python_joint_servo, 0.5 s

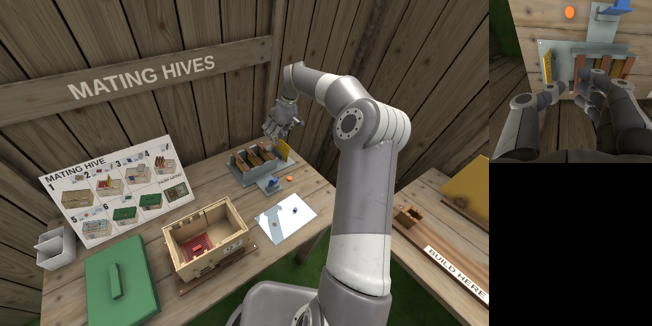R joints 7 47 30 64 -40 84 -136, 745 134 982, 4 12 -99, -64 76 7, 18, tips 0 -21 176, 30 20 178, 0 20 178, -30 20 178. Torso joints 697. Base. Head 9 47. Camera 19 169 1566, 67 11 -73, 16 -99 0
arm.servo_j([0.126, 0.812, 0.518, 1.113, -0.699, 1.460, -2.365])
arm.gripper.move(0.018)
arm.move_thumb(0.000, -0.021, 0.176)
arm.move_index(0.030, 0.020, 0.178)
arm.move_middle(0.000, 0.020, 0.178)
arm.move_ring(-0.030, 0.020, 0.178)
torso.move(0.697)
base.move(0.000, 0.000, 0.000)
head.move(0.157, 0.819)

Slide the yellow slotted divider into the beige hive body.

arm.servo_j([0.088, 0.994, 0.474, 0.826, -0.752, 1.558, -2.489])
arm.move_thumb(0.000, -0.022, 0.176)
arm.move_index(0.030, 0.019, 0.178)
arm.move_middle(0.000, 0.019, 0.178)
head.move(0.156, 0.817)
